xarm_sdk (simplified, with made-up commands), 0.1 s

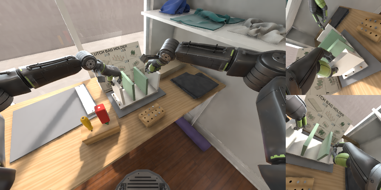R 604 -53 231, 0 0 -100, 94 34 0, 0, tips 33 78 94, 29 110 121, 5 41 64, -10 38 59, -22 38 55. L 591 167 187, 17 12 -98, -56 83 1, 11, tips 15 -33 125, 24 -59 125, 7 -59 125, -10 -43 56, -22 -42 51. Base. Head 0 47. Camera 105 1 610, 68 0 -74, 0 -100 0
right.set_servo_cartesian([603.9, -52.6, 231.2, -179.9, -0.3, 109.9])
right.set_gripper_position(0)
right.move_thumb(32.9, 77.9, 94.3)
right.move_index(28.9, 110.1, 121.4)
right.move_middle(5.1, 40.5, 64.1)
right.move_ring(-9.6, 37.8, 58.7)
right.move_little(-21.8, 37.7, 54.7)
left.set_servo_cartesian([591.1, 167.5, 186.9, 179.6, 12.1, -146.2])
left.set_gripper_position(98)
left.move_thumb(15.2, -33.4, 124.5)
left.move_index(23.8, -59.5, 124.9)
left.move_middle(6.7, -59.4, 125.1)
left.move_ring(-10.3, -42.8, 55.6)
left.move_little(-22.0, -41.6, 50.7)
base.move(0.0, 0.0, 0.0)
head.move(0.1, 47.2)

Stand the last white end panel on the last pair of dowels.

right.set_servo_cartesian([603.7, -52.8, 231.4, -179.9, -0.3, 109.9])
right.move_index(29.1, 110.4, 120.8)
right.move_middle(5.1, 39.9, 64.8)
right.move_ring(-9.6, 37.8, 58.5)
right.move_little(-21.8, 38.0, 54.9)
left.set_servo_cartesian([590.6, 169.8, 187.4, 179.6, 12.1, -146.2])
left.set_gripper_position(0)
left.move_thumb(15.3, -48.5, 119.5)
left.move_index(22.5, -52.1, 122.3)
left.move_middle(5.7, -50.7, 121.2)
left.move_ring(-10.6, -42.3, 56.1)
left.move_little(-21.4, -41.2, 51.1)
base.move(-0.2, 0.0, 0.0)
head.move(-0.1, 47.1)
